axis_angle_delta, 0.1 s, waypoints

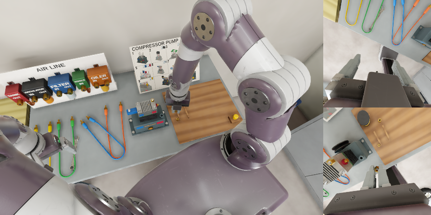R 344 -155 208, -1 -1 -100, -59 -81 1, 12. L 351 316 321, 0 0 -100, 0 -100 0, 94. Base. Camera 63 97 906, 41 -25 -88, -52 -85 0

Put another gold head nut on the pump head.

right position: 1.5 2.5 1.2; rotation: 0.03 0.02 1.00 5.5; gripper: 0.0
left position: 0.0 0.0 0.0; rotation: -0.43 -0.90 0.02 0.1
base: 0.0 0.0 0.0
